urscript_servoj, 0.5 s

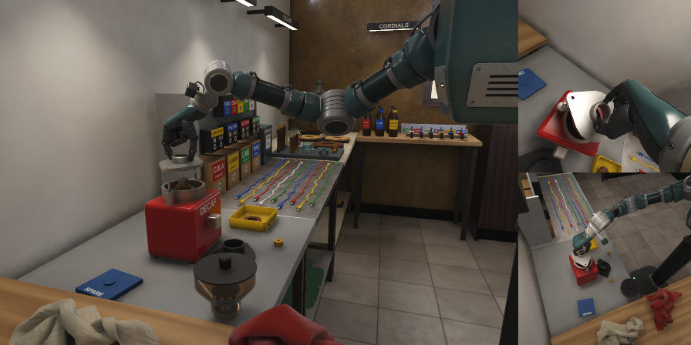R joints 53 29 -42 83 32 -77 33, 684 -144 977, 1 1 -100, 100 0 1, 25, tips 16 19 124, 16 73 125, 6 45 63, -10 42 56, -22 42 51. Torso joints 753. Base. Camera 183 675 1167, 32 -92 -25, -94 -33 -1
servoj([0.9195, 0.5037, -0.7408, 1.4551, 0.5661, -1.3444, 0.5742])
rq_move(188)
set_thumb([0.016, 0.019, 0.124])
set_index([0.016, 0.073, 0.125])
set_middle([0.006, 0.045, 0.063])
set_ring([-0.010, 0.042, 0.056])
set_little([-0.022, 0.042, 0.051])
set_torso([0.753])
set_base([0.000, 0.000, 0.0000])

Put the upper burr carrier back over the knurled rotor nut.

servoj([0.8885, 0.5028, -0.7470, 1.4637, 0.5520, -1.3205, 0.5809])
rq_move(229)
set_thumb([0.016, 0.036, 0.121])
set_index([0.017, 0.057, 0.121])
set_ring([-0.011, 0.043, 0.056])
set_little([-0.022, 0.042, 0.050])
set_base([0.000, 0.000, 0.0001])
